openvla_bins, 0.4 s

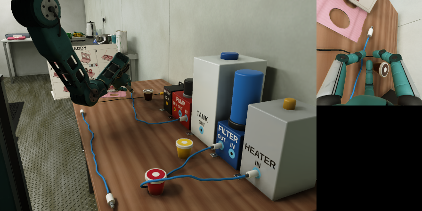R -165 -95 1372, 31 36 88, 91 -37 -17, 20, tips 0 -18 153, 16 9 152, -16 9 152. Base. Camera 450, 0 -94 -35

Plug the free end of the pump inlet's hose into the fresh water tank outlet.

114 130 169 121 92 120 35 128 128 128 128 128 128 128 128 128 128 128 128
